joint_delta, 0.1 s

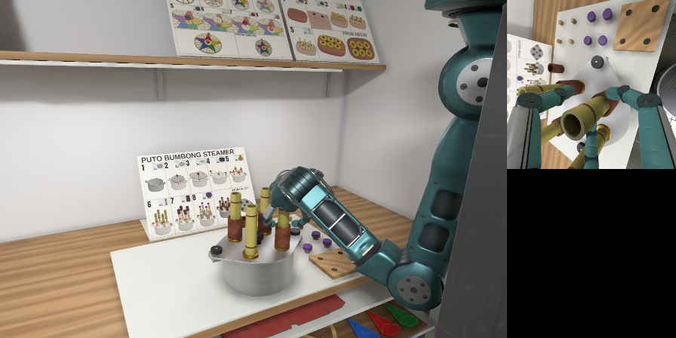R joints -57 0 126 -55 -74 -136, 411 232 195, 56 2 -83, -83 -3 -56, 54, tips 0 -39 152, 29 17 151, -29 17 151. Torso joints 748. Base. Camera -419 351 573, 96 -4 -28, -4 -100 2

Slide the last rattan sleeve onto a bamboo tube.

R500543556519441416507t500501500i504502502m495503502 B500500500
